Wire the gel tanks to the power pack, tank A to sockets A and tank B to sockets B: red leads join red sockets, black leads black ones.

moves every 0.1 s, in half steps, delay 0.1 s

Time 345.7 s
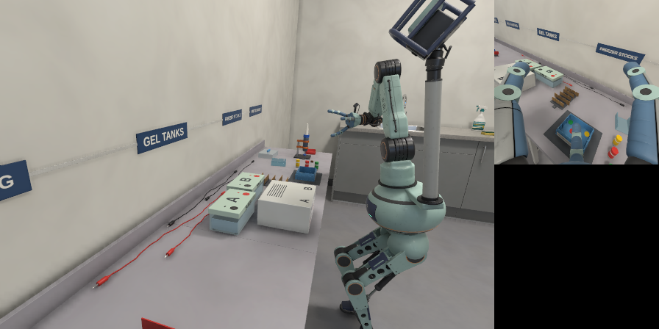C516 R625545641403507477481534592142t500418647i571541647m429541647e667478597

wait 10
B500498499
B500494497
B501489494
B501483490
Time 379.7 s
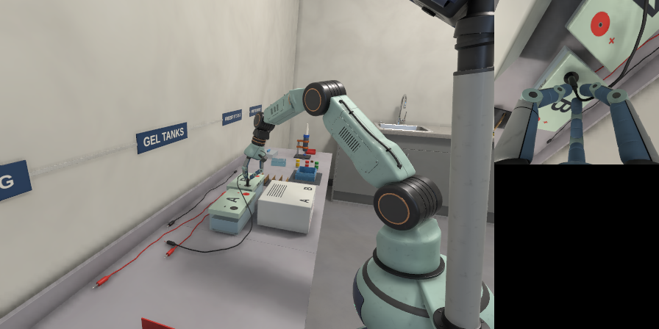C516 R502595542474596502404474510019t500481646i515508646m485509646e561505469

Ri502502500m498501500
Rt500501500i499500500m501499500
R500498500t500499500i500501500m499500500
R503488501
R504476501
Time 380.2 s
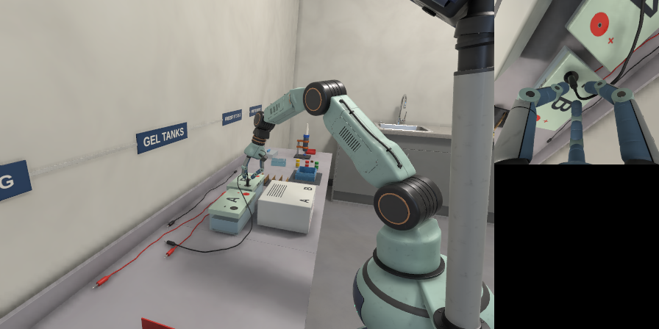C516 R503594542474597502404474510028t500478647i520511647m481511647e561505469

R508458499t500499500
R510444499500502500500t500501500i498499499m501500500
R508450497497514510500t500501500i499499500
R504458494496530518500
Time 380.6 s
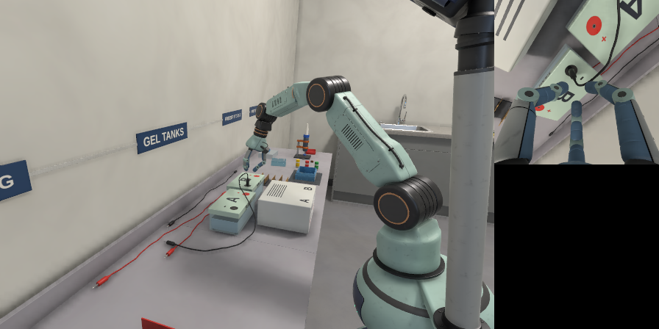C516 R504583542471596503405471514028t500478646i519511646m481511646e564500466

R506460487493540524500
R505458479490544527500
R502462470488546527500
R499468462486546526500
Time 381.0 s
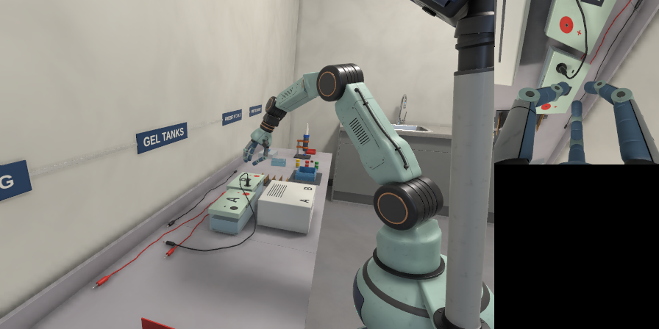C516 R505575538457590508419458541027t500478646i519511647m481511646e568493460

R497476455483544523500
R495480449481546524500
R493488443478546523500
R491494439478546521500
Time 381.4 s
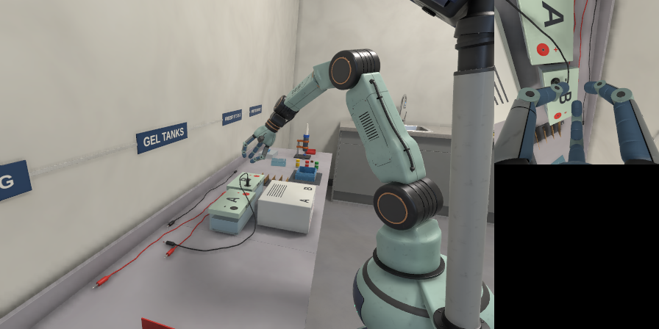C516 R503569527444582515452453574027t500478646i519511647m481511646e574483446

R489498438476546521500
R486500437475546519500
R485504440474544518500
R482508436472544518500
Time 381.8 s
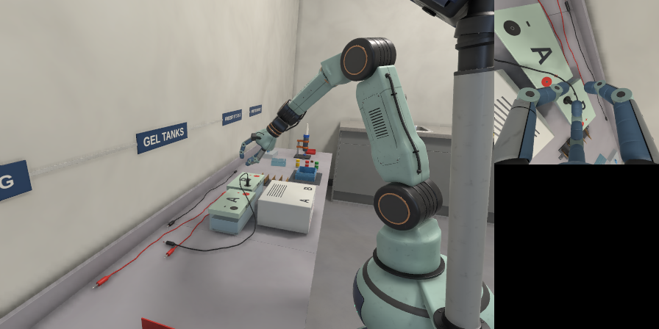C516 R501569515439576520483463591027t500478646i519511647m481511646e577479437

R479510433470544517500
R478510431470542517500
R476512432469540515500
R472516433467540516500
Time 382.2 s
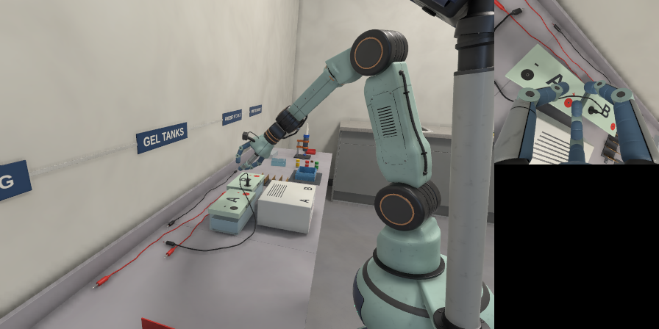C516 R496571501436573524518484597027t500478646i519511647m481511646e579476429

R466516434467542516500
R461518431467540514500
R456518429464540513500
R452518430464540513500
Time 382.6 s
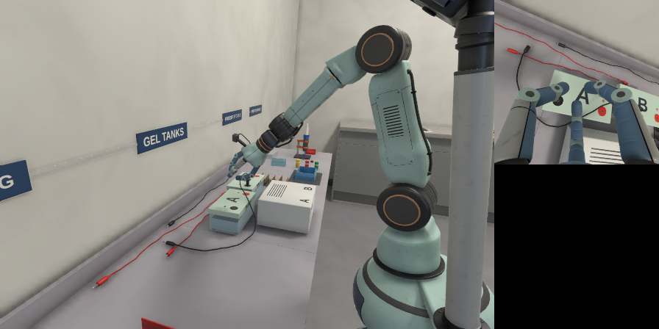C516 R488575485436572526548512587027t500478646i519511647m481511646e580475424

R448520431464540513500
R445522435464540513500
R439524437464540513500
R436526440466540512500
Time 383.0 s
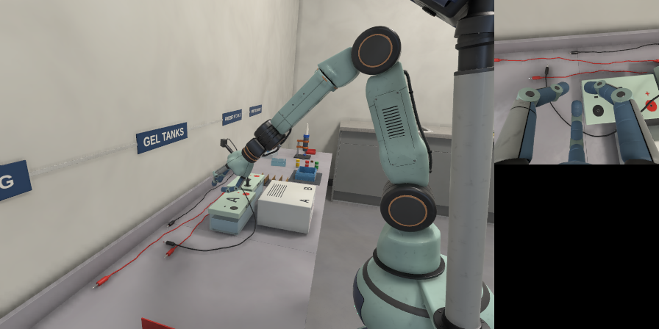C516 R475580469437573526571541557027t500478646i519511647m481511646e574477424

R433532441466542512500
R429538444466542512500
R430546451468542511500
R431554454469544513500
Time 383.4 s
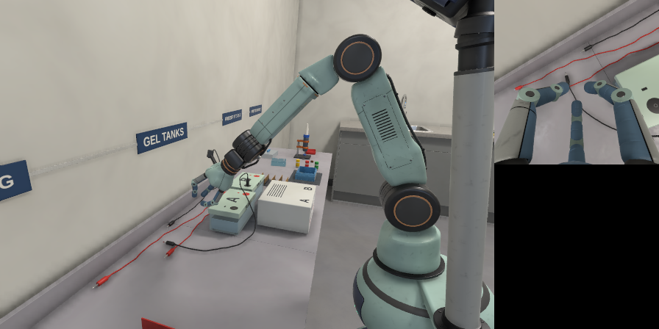C516 R460589457440575526580556521027t500478646i519511647m481511646e561483424

R433566460470548513500
R439574471472548512500
R449586482473548514500
R461588491475546513500
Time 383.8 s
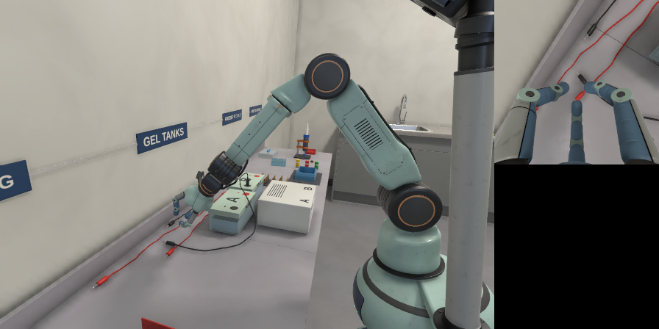C516 R448606450443576531574564479027t500478646i519511647m481511646e543495423

R475570496482536510500
R487550500487526507500
R496524501493512505500
hold
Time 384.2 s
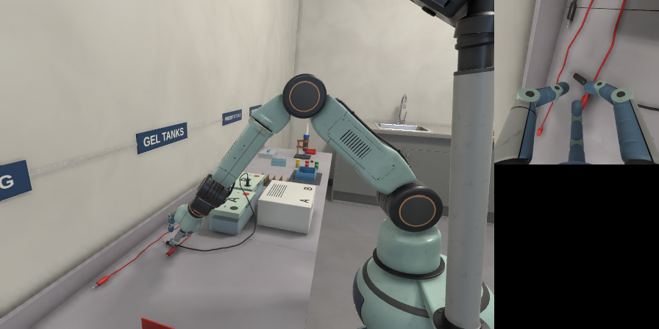C516 R444618449446577535564564459027t500478646i519511647m481511646e535503423

R503500501500500500500
hold
hold
R491516510500498500500
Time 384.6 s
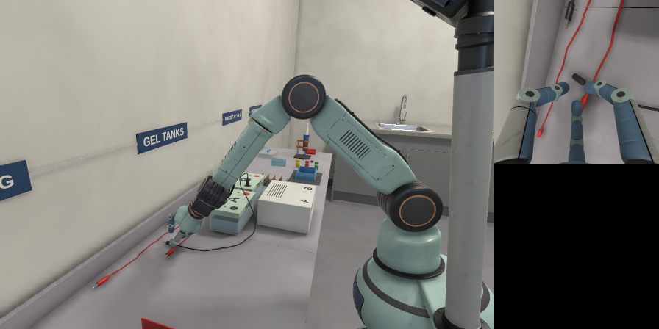C516 R444618449446577535564564458027t500478646i519511647m481511646e535503423

R481532517500496500500
R475536519
R477528514
R486520509
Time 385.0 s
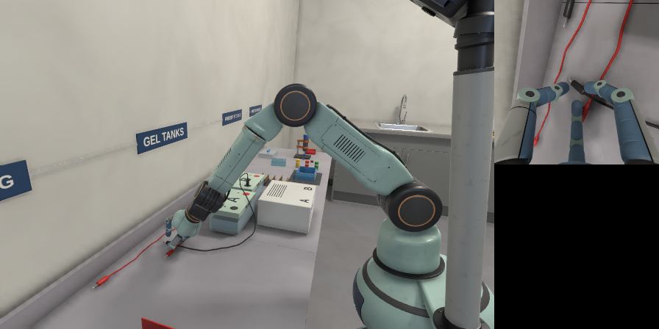C516 R440624453445577534565564460027t500478646i519511647m481511646e531508425

R495516504t500503500i497499500m503499500
R500516500t500503499i495497498m504499499
R502516499t500508497i489494495m510496496
R500512500t500512494i484493492m515494492
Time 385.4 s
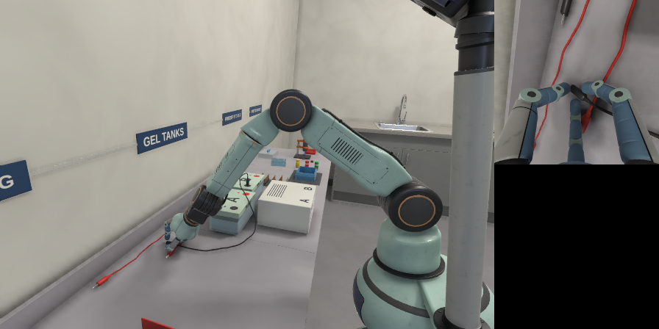C516 R439627454445577534565564460017t500482645i514506644m485506645e529511426

Rt500511495m514495493
Rt500507497i489497495m511497495
R500504500i489497495m511497495
Rm512497495
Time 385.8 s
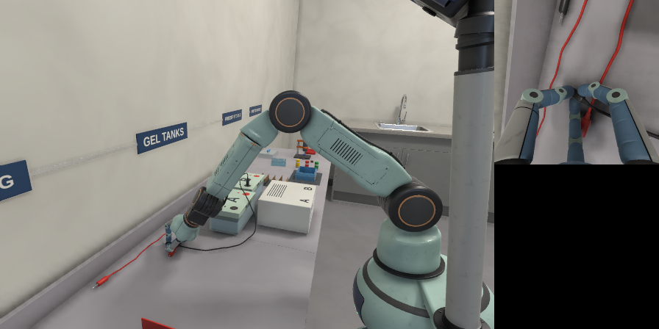C516 R439628454445576534565564460010t500487643i512504643m487504643e528512426

R500502500i488496495
R500492500t500507497
R500478500i488496494
R500460500m513496494
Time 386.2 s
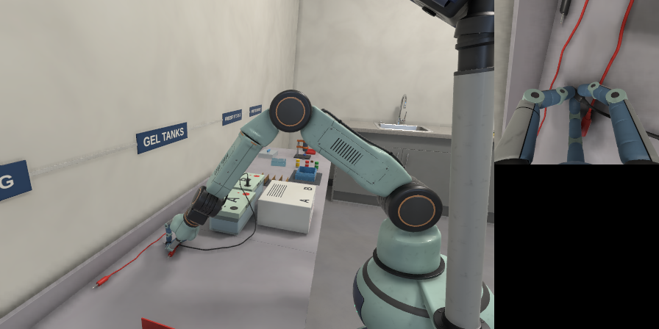C516 R439626454445577534565564460008t500489643i512504644m487504644e529511426

R500452500
R500468500
hold
hold
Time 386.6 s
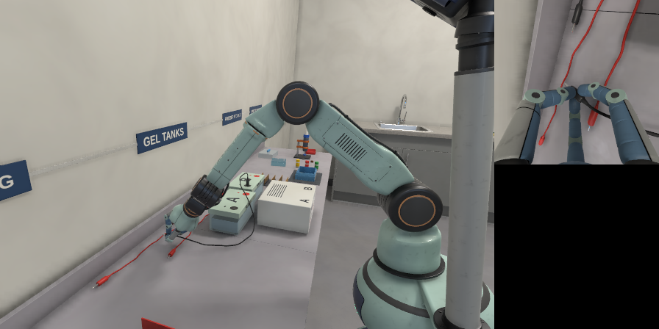C516 R439619454445577534565564460008t500490643i512504644m487504644e532506425

hold
R508466504501500504500
R519432510502502506500t500503499i489496494m512497494
R536418519500504506500i489496495
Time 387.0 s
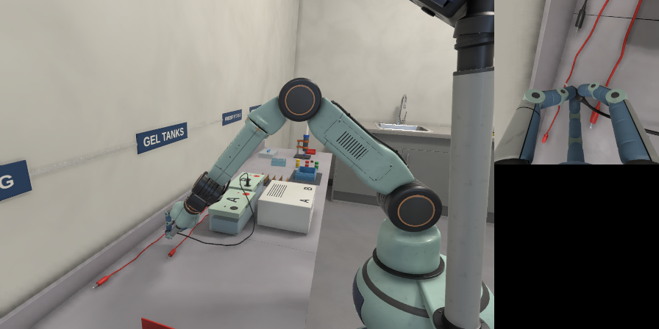C516 R441611455444575535563566460008t500490643i512504644m487504644e536501425

R545418526502502506500i490497495
R553418530505490502500m511497495
R559422534510476499500
R563424539513462495500
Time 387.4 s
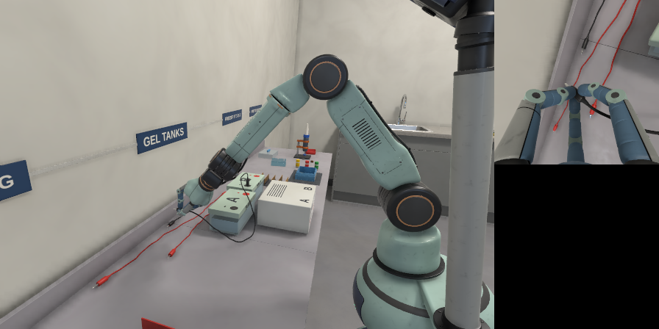C516 R450595460440573534563569465008t500490643i512504644m487504644e548491425

R565430541516456492500
R570432541518456491500t500502499
R570434543520458491500
R570438543522462490500
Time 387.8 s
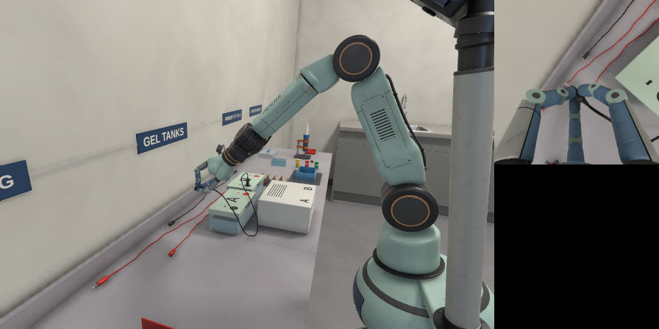C516 R464579469435572523573568496008t500490643i512504644m487504645e566481426

R568442544522464490500m511498495
R569442546521468488500
R572440549521470488500
R572442549523472488500
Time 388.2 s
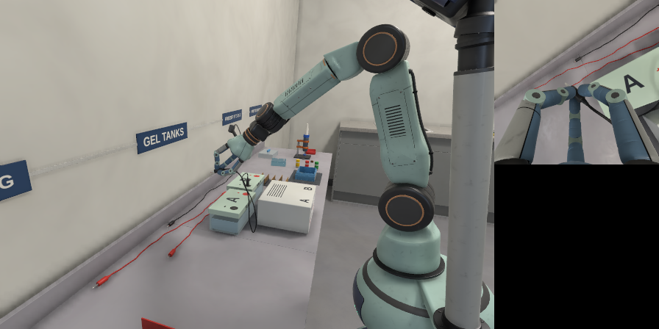C516 R482564480435574518575559530008t500490643i512504644m487504645e582474422

R572442549523474488500
R570444549523478486500
R569446550521482486500
R557458541517488488500i491496495
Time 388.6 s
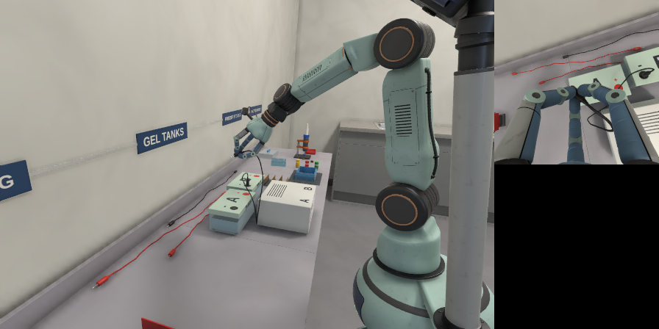C516 R496553489438576519573547550008t500490643i512504644m487504645e588473417

R546466535514490491500
R540472530510492492500
R543470531509494490500
R554464540513492489500
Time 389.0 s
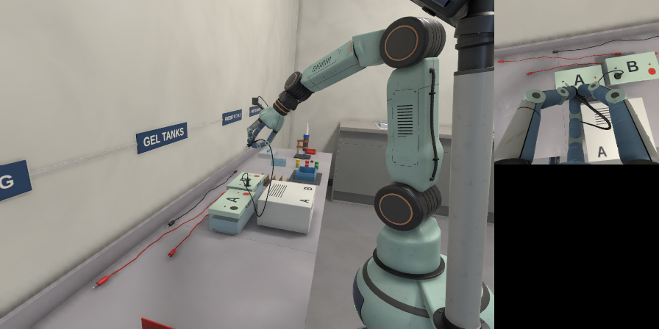C516 R508544498443579522572535561008t500490643i512504644m487504645e591472414

R566460549514492486500
R575458556514494485500
R576460558514496485500
R576462560512496487500
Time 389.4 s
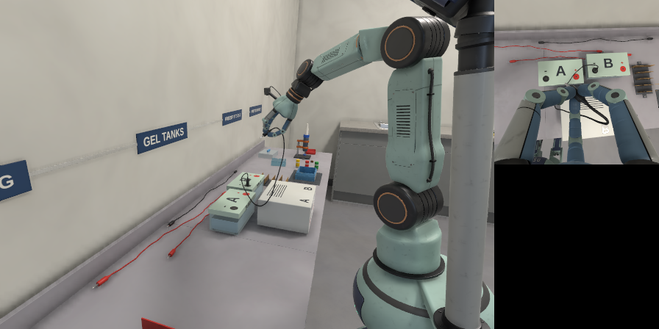C516 R524535510450582528571521567008t500490643i512504644m487504645e590472413

R577466562511498488500
R578470564509500488500
R576474564507502489500
R578478564505502490500
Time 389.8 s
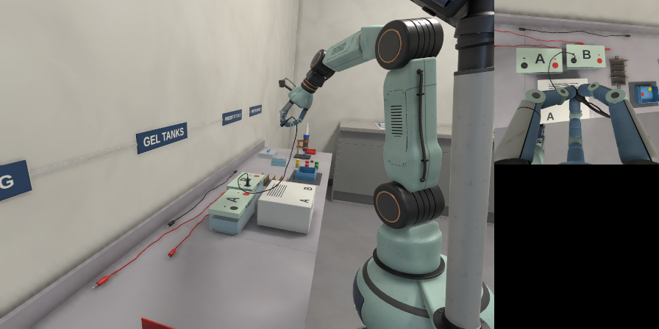C516 R541529523456584533571511569008t500490643i512504644m487504645e589472418

R578482564504504492500
R565490553502504495500
R551498541
R544500535501502497500
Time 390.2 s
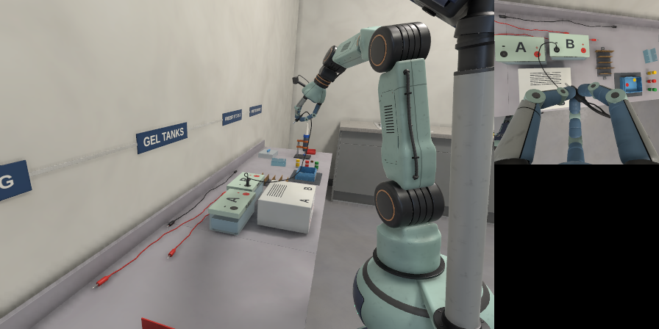C516 R556526535460585535573507568008t500490643i512504644m487504645e588474426

R545500537501504497500
R560506549500506500500
R575516556499506503500
R581530556495506504500
